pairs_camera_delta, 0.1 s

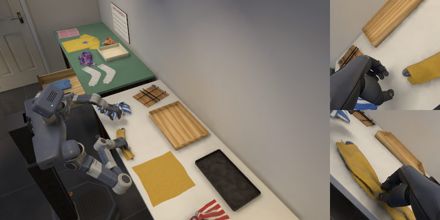R -307 268 1710, 18 61 77, 69 -64 34, 0, tips 15 38 125, 22 52 126, 4 51 126, -13 47 121, -28 49 109. L -384 63 1828, 0 75 66, -94 23 -26, 34, tips 15 -22 125, 21 -71 126, 4 -71 125, -13 -72 122, -28 -73 109. Base. Camera 2159, 0 -75 -66

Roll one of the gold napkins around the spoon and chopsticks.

R: position x=+0 y=+0 z=+0 grip=+1 thumb thumb_x=+2 thumb_y=+15 thumb_z=-5 index index_x=-1 index_y=-9 index_z=-3 middle middle_x=+1 middle_y=-5 middle_z=-3 ring ring_x=+0 ring_y=+0 ring_z=+0 little little_x=+0 little_y=+1 little_z=+0 | L: thumb thumb_x=+0 thumb_y=+0 thumb_z=+0 index index_x=+1 index_y=+0 index_z=+0 middle middle_x=+0 middle_y=+0 middle_z=+0 ring ring_x=+0 ring_y=+0 ring_z=+0 little little_x=+0 little_y=+0 little_z=+0 | base forward=+0 left=+0 turn_left=+0.0
